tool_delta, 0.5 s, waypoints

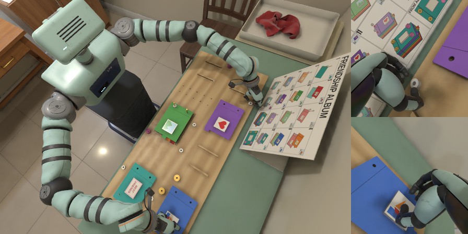R -112 713 -142, 0 100 0, 85 0 -53, 14, tips 14 21 91, 14 58 91, 6 36 62. L 276 752 350, 0 100 0, -66 0 75, 15, tips 14 -20 90, 14 -59 91, 5 -37 62. Base. Camera 1551, -12 93 36, 99 13 0

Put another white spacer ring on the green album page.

R500500500500500500501t500500500i500501500m500500500 L500500513500500500498t500498500i500502500m500500500 B500500500
